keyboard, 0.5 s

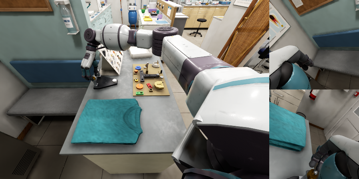R -294 452 579, -2 100 1, -42 0 -91, 33, tips 21 32 153, 34 84 154, 9 85 155. L -562 101 206, 0 100 0, 73 1 -68, 119, tips 22 14 152, 30 -130 154, 6 -130 154. Base. Head -47 45. Camera 568, 0 71 70, 100 0 0

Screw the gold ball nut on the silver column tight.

R> a1 r1 q24
